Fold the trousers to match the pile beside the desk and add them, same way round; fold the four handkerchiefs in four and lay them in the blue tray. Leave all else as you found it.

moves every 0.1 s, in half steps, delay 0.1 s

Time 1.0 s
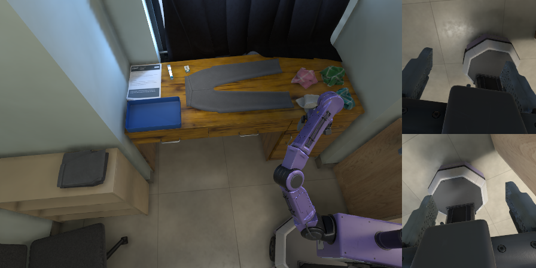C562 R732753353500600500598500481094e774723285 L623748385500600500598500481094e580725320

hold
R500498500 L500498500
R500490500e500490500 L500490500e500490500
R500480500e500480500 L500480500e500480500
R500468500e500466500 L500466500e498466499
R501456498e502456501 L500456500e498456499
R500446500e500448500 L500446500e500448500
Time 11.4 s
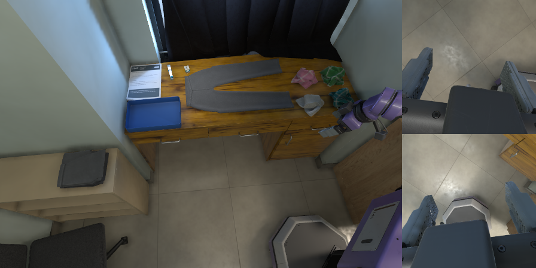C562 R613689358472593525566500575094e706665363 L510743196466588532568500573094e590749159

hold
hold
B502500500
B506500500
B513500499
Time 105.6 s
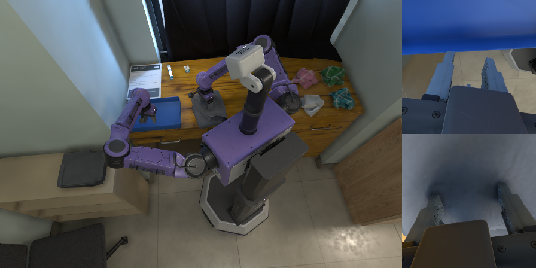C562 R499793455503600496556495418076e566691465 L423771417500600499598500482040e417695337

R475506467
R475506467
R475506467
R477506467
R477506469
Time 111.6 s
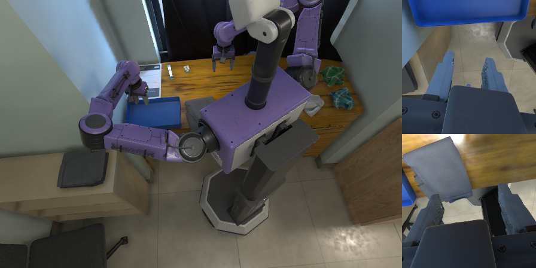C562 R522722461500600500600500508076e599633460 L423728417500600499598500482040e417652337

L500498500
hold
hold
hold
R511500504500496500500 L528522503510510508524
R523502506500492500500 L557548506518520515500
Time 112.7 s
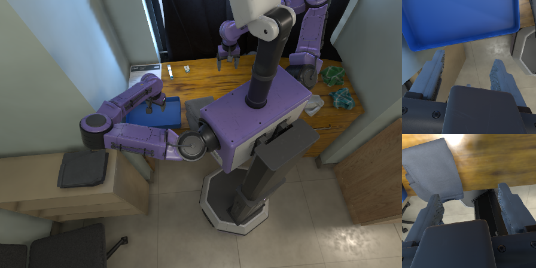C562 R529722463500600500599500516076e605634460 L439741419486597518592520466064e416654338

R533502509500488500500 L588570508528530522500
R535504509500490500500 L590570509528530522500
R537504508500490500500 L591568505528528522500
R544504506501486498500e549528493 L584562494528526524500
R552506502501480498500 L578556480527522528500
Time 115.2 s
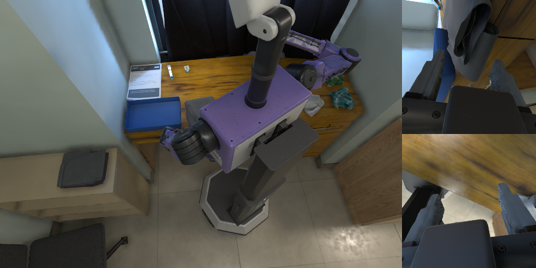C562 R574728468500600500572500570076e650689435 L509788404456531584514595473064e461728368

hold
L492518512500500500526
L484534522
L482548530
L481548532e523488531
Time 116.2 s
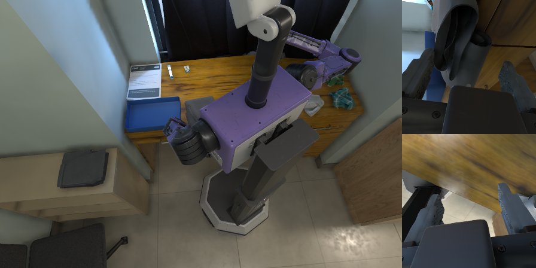C562 R574728468500600500572500570076e650689435 L502797416456531584514595473090e465722378

L476500547
L483500532
hold
hold
hold
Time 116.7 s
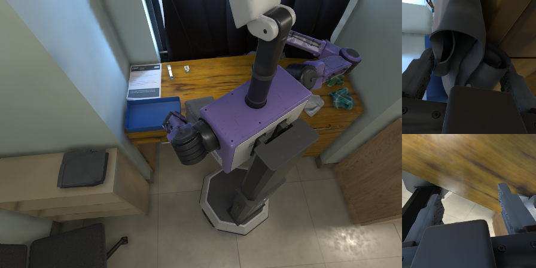C562 R574728468500600500572500570076e650689435 L498797422456531584514595473090e465719382

hold
hold
L501484498
L501468496
L501456496
L501454496
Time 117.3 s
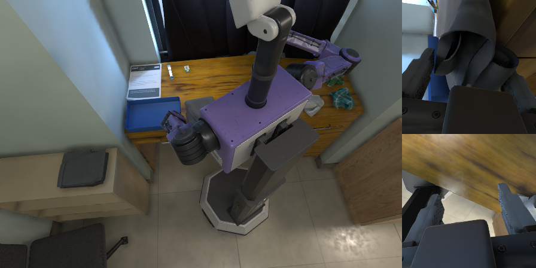C562 R574728468500600500572500570076e650689435 L499793422456531584514595472090e464718382

L500454500
L500456500
L497458503
L499462504
L499472504
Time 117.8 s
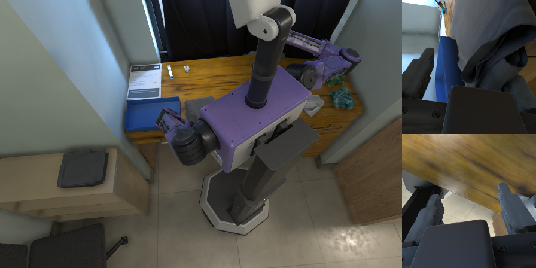C562 R574728468500600500572500570076e650689435 L499784422456531584514595472090e459714383

hold
hold
hold
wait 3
L496500507
L491500514501500498500
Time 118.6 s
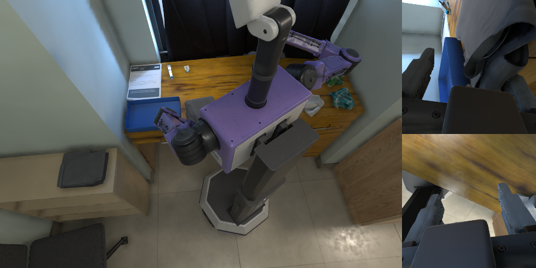C562 R574728468500600500572500570076e650689435 L499781422456531584514595472090e457712383

L489498522
L488498523
L487498525
L488498523
L488496523
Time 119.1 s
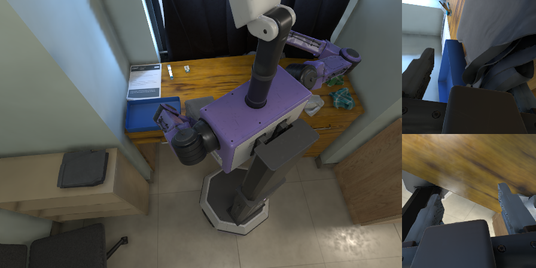C562 R574728468500600500572500570076e650689435 L496781427456531584515595473090e457709386

L489498522500500500488
L491504514
L496510505502500501481
L501514498
L504516495500500500488
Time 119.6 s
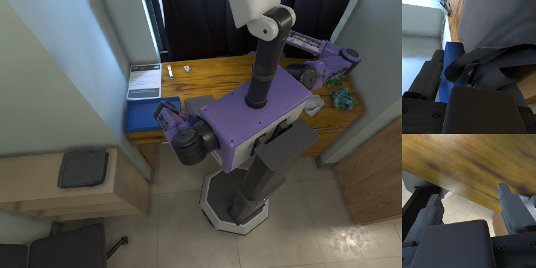C562 R574728468500600500572500570076e650689435 L494782430456531584515595473065e457707387

L504516495
L502516494500500500490
L501516496500500500490
L502516494500500500490
L504516495500500500490
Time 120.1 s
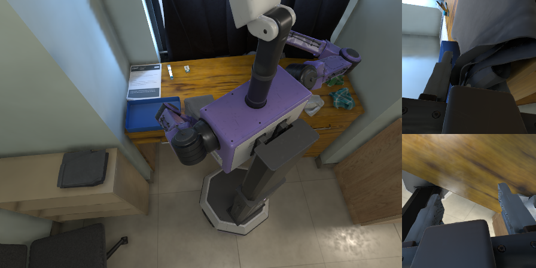C562 R574728468500600500572500570076e650689435 L495786429456531584515595473035e460710386

L502516494500500500490
L501516496500500500490
L501516496500500500494
hold
hold
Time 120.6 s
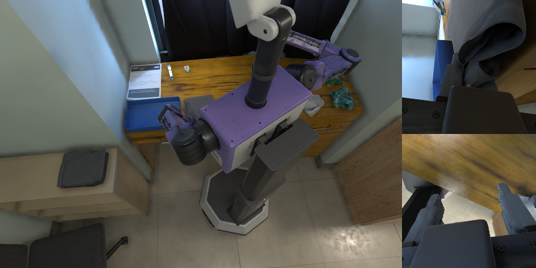C562 R574728468500600500572500570076e650689435 L496789428456530585515595473020e461712385

hold
L500500500
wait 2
L500500500500500500490
L500502500498500499490
L500502500498500499492
L500502500497500501492
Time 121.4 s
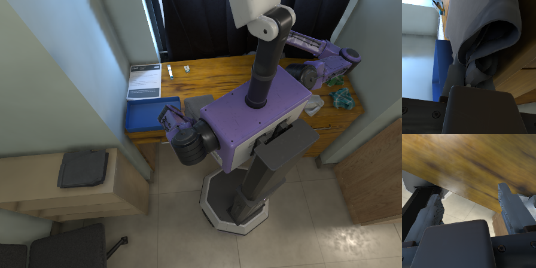C562 R574728468500600500572500570076e650689435 L496789428456531584515595473015e462712385

L500502500499500502493
hold
hold
hold
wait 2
L497476508486500497500
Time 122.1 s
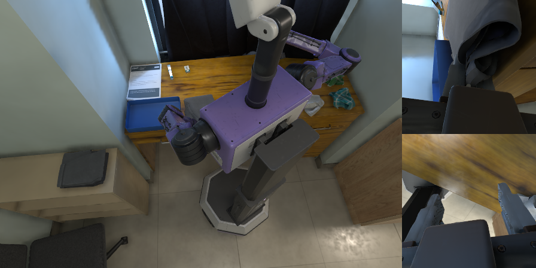C562 R574728468500600500572500570076e650689435 L496790428456531584514595473015e462712385

L495452515472500495500e463432528
L495430522462500494500
L495426522460500493500
L495426528462500494500
L493430534463500492500
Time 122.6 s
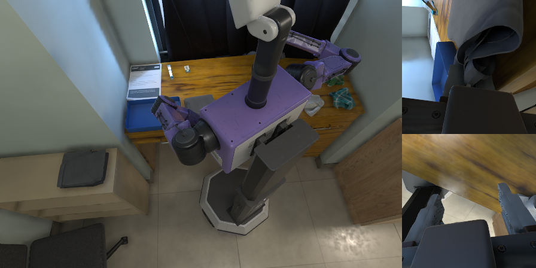C562 R574728468500600500572500570076e650689435 L495780431457547577517588456015e456699390

L494434538465500492500e470404509
L493436540465500492500e472414501
L493436540466500495500e472426495
L492436542464500494500
L493440546464500494500
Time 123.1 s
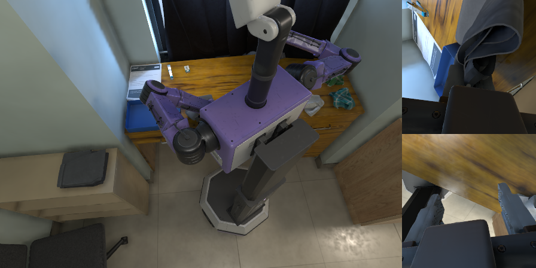C562 R574728468500600500572500570076e650689435 L493765439460569560522571433015e448676392

L492444550463500492500
L492448554463500492500
L492450556461502491500e495476496
L490450556461502491500
L488448555460500493500
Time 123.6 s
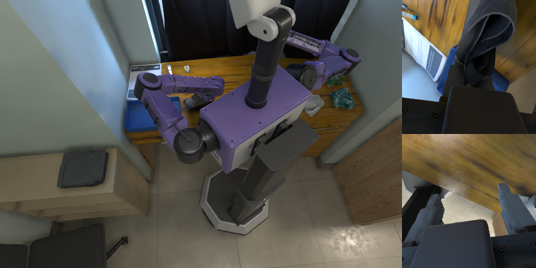C562 R574728468500600500572500570076e650689435 L491753451465585538525548416015e447668391

L489434553460500493500
L489416551458500492500e530480516
L490402549456502492500e538478519
L487402546459502491500e544482521
L492430531471500492500e539482517
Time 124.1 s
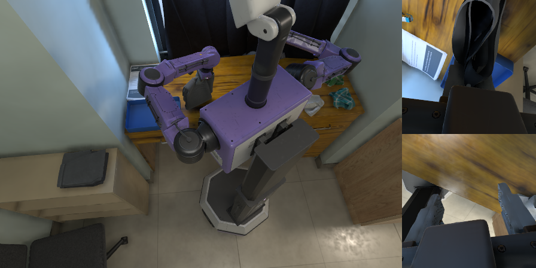C562 R574728468500600500572500570076e650689435 L489739461469594514527522406014e451665394

L497464516e522494509
Le509494503
L498496499
hold
hold
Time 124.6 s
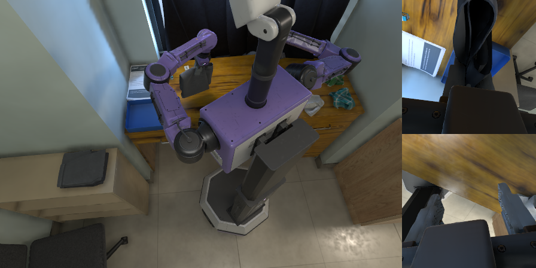C562 R574728468500600500572500570076e650689435 L488731465472596502528510404014e456662396

hold
hold
hold
hold
hold
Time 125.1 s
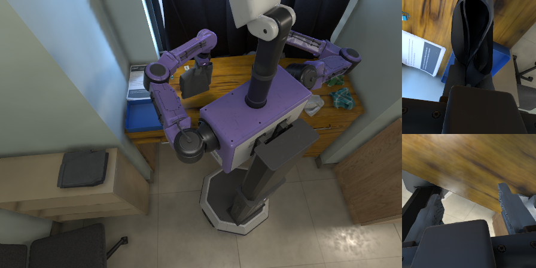C562 R574728468500600500572500570076e650689435 L488731465472596502528510404014e456662396

hold
hold
hold
hold
hold
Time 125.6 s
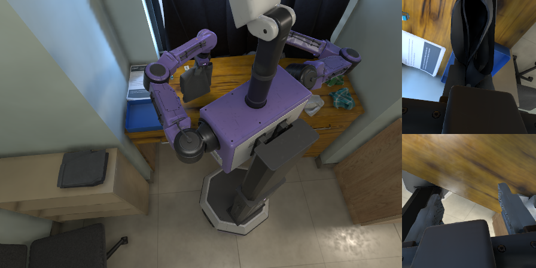C562 R574728468500600500572500570076e650689435 L488731465472596502528510404014e456662396

hold
hold
hold
hold
hold
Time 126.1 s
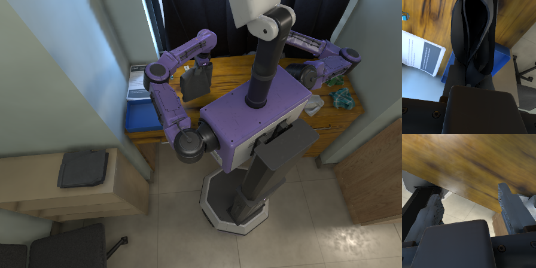C562 R574728468500600500572500570076e650689435 L488731465472596502528510404014e456662396

hold
hold
hold
hold
hold
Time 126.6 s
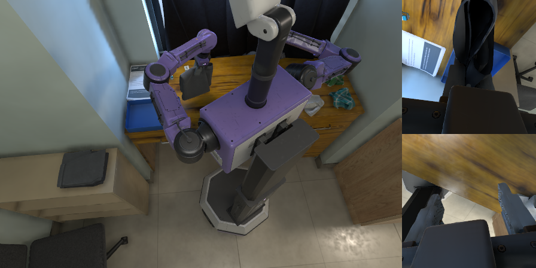C562 R574728468500600500572500570076e650689435 L488731465472596502528510404014e456662396

hold
hold
hold
hold
hold
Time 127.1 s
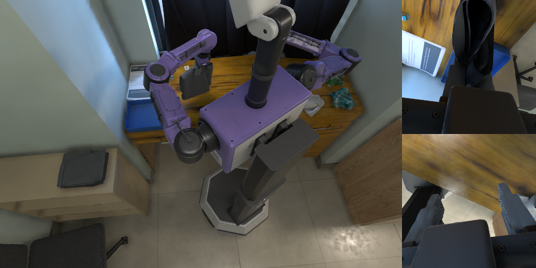C562 R574728468500600500572500570076e650689435 L488731465472596502528510404014e456662396

hold
hold
hold
hold
hold
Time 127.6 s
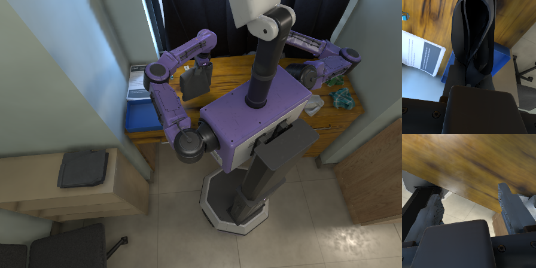C562 R574728468500600500572500570076e650689435 L488731465472596502528510404014e456662396

hold
hold
hold
hold
hold
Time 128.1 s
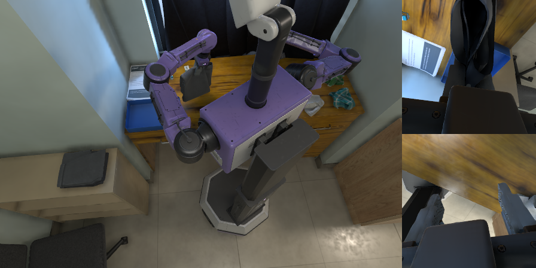C562 R574728468500600500572500570076e650689435 L488731465472596502528510404014e456662396

hold
hold
hold
hold
hold
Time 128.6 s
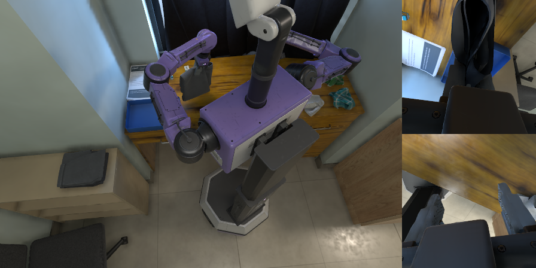C562 R574728468500600500572500570076e650689435 L488731465472596502528510404014e456662396

hold
hold
R501502498
R501508498e500508500 Le502504501
R501514498e500514500
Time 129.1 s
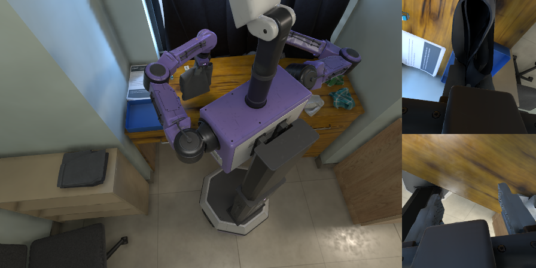C562 R574728468500600500572500570076e650689435 L488731465472596502528510404014e456662396

R500520500e499520502 Le501512498
R500524500e499526502 L500496500497500501500e501512498
R498530499e500532500 Le503516499
R498536499e500538500 Le503518497
R500540500e500542500 Le501518496
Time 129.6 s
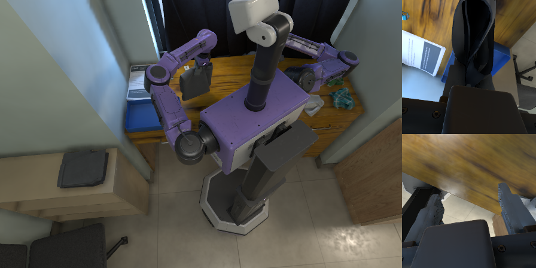C562 R574733468500600500572500570076e650695435 L488731465472596501528509404014e456665396

R500546500e500546500 Le502520494
R500548500e500548500 Le502520494
R501552498e501550498 Le502522494
R501552498e501548498 Le504520493
R501554498e501550498 Le504522493
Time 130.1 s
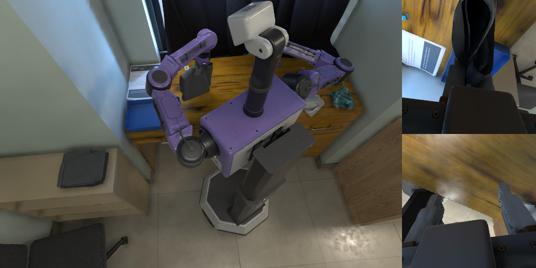C562 R574744468500600500572500570076e650705435 L488730465472596501528509404014e457670395

R500554500e500552500 Le504524495
R500552500e499558504 Le504532493
R500550500e500550500 Le506526494
R500550500e500548500 Le509524492
R500550500e502546501 Le508522494
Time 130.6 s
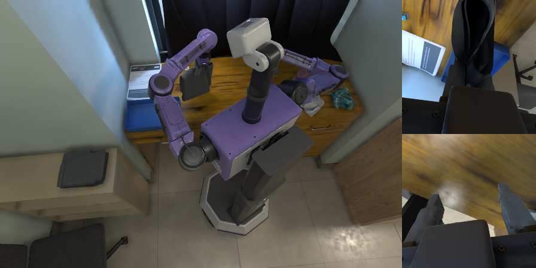C562 R574755468500600500572500570076e650716435 L488730465472596501528509404014e458675394

R500548500e500548500 Le509524492
R500544500e499548502 Le508524494
R499540497e499546502 Le508524494
R499534497e499540502 L501500498e508524494
R501530498e501534503 Le508522494
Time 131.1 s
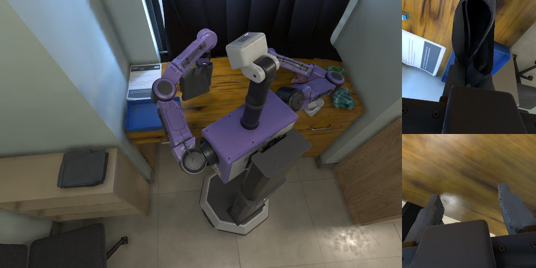C562 R574764468500600500572500570076e650724435 L488730465472596501528509404014e459679393

R500522500e501528503 L500500500e506516496
R500516500e499520502 L500500500e505512497
R500510500 Le503508499
hold
hold
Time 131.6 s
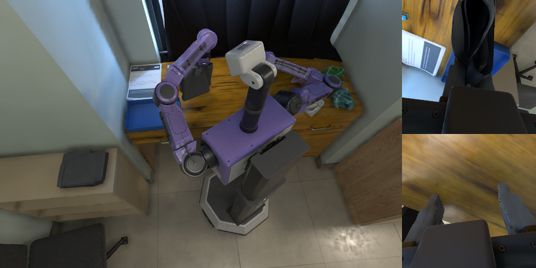C562 R574769468500600500572500570076e650730435 L488731465472596501528509404014e461683392

hold
hold
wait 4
R478496495501490503469 L488496479500512500500
R458492492504480506500 L476494458500522500500
R441488489506474508500 L464492442498530499500
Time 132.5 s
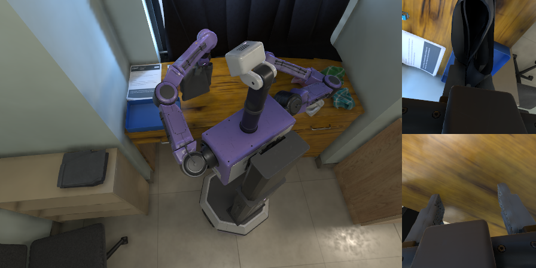C562 R573769467499600500570501571047e649728437 L487730464472596502524510403014e457683390

R437486487505472510500 L462492437496532501500
R436486489505472510500 L463492439496532501500
R438488490504470512500 L465492440496534501500e434508451
R436488489504470512500 L465492440496534501500
R434488489504470512500 L463492439496534501500
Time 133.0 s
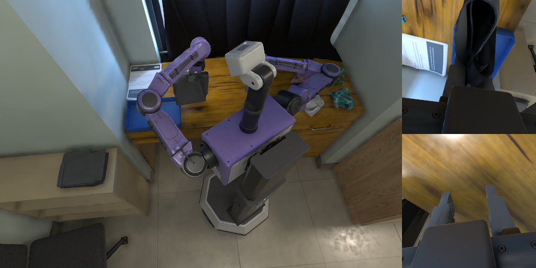C562 R561766465493600503555501583045e646717444 L480729452473596507504509400014e444682381

R434486489504470512500e468420532 L461492439497532501500
R436486489504472512500e461428529 L464492437497532501500
R436486489504472512500e459440529 L466492438497532501500
R434486489504470512500e455444527 L467492441496534501500
R435488487504470512500 L465492440496534501500
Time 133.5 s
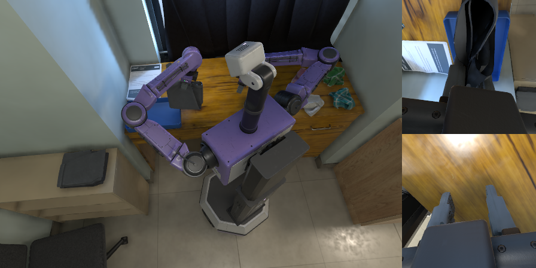C562 R548764463485599504536502593045e639700451 L472727439474596513480508402014e432685369

R435488487505470510500 L463492439496534501500
R435486487507472511500 L463492439497532501500e458528436
R437486486504472512500 L465492440497532501500
R446490478502472513500 L468494439497532501500
R455494470499472515500 L469496435497534501500
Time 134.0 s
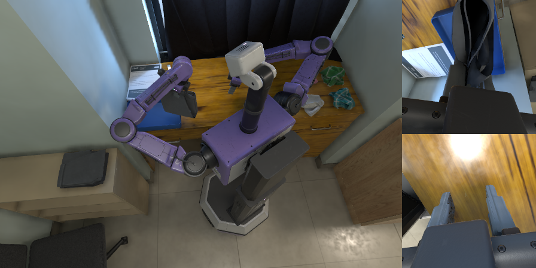C562 R533761460476597503513500599045e627689457 L464726425478596517454506411014e421691353

R461496464497472516500 L470498433497534501500
R464496463497472516500 L470498433499534502500
R466496463497472516500 L470498433499532502500
R466496461497472516500 L470498433497532501500
R466496461497472516500 L471498434497532501500
